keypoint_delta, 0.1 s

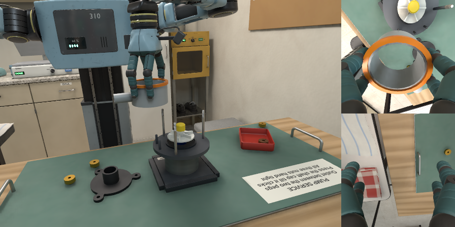R -459 79 423, 0 100 0, 99 0 17, 112, tips 19 -66 131, 19 66 131, -19 66 131, -19 -66 131. L -58 112 523, 0 100 0, -23 0 -97, 77, tips 19 46 131, 19 -48 131, -19 -47 131, -19 46 131. Base. Camera 322, -1 33 94, 100 4 0

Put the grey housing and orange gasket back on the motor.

R500500500500500500500500500 L548500468505499514498500485t500487500i500520500m500522499r500480499 B500500500
